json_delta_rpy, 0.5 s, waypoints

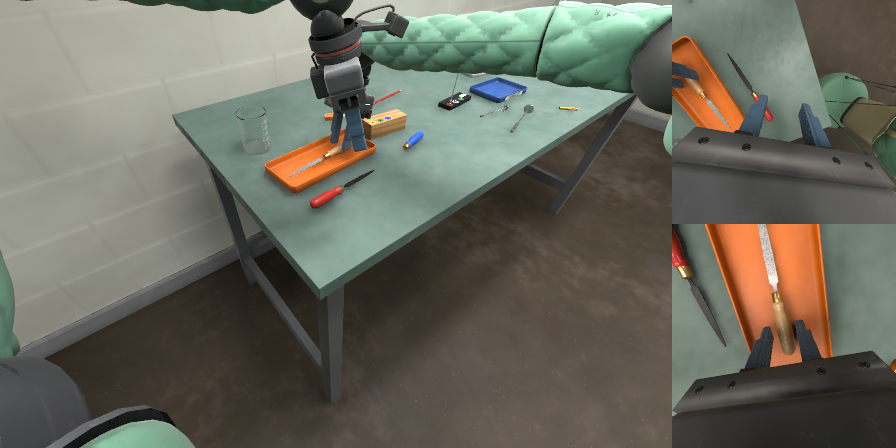R 791 220 885, -22 13 -97, 51 86 0, 32. L 589 132 1023, 9 -23 -97, -94 -34 0, 45. Camera 141 29 1271, 68 21 -70, 30 -95 0

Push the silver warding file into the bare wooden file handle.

{"right": {"position": {"x": -0.1, "y": 0.3, "z": 69.0}, "rotation": {"roll": 0.0, "pitch": 0.1, "yaw": 0.0}, "grip": 0.39}, "left": {"position": {"x": -0.2, "y": -0.1, "z": 0.2}, "rotation": {"roll": 0.1, "pitch": -0.1, "yaw": -0.1}}}
